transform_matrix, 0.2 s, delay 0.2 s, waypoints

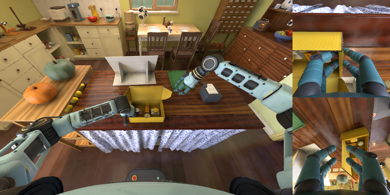R 553 -196 1122, 18 39 -90, -94 32 -5, 23, tips 18 -20 131, 19 20 131, -19 20 131, -19 -20 131. L 477 114 964, 34 1 -94, -1 100 0, 3, tips 18 8 130, 19 -10 130, -19 -10 131, -19 9 130. Base. Head 0 50. Camera 132 -1 1547, 64 0 -77, 0 -100 0
right matrix: -0.274 -0.945 0.181 0.553 -0.861 0.325 0.391 -0.196 -0.428 -0.048 -0.902 1.122; gripper: 0.023; thumb: 0.018 -0.020 0.131; index: 0.019 0.020 0.131; middle: -0.019 0.020 0.131; ring: -0.019 -0.020 0.131
left matrix: -0.940 -0.013 0.340 0.477 -0.011 1.000 0.007 0.114 -0.340 0.003 -0.941 0.964; gripper: 0.003; thumb: 0.018 0.008 0.130; index: 0.019 -0.010 0.130; middle: -0.019 -0.010 0.131; ring: -0.019 0.009 0.130
base: 0.000 0.000 0.000
head: 0.002 0.872

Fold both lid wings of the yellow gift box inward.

right matrix: -0.276 -0.943 0.185 0.557 -0.861 0.328 0.389 -0.186 -0.428 -0.052 -0.902 1.094
left matrix: -0.941 -0.014 0.337 0.476 -0.013 1.000 0.007 0.114 -0.337 0.003 -0.942 0.962; gripper: 0.000; thumb: 0.019 -0.021 0.112; index: 0.019 0.029 0.100; middle: -0.019 0.029 0.100; ring: -0.019 -0.028 0.101
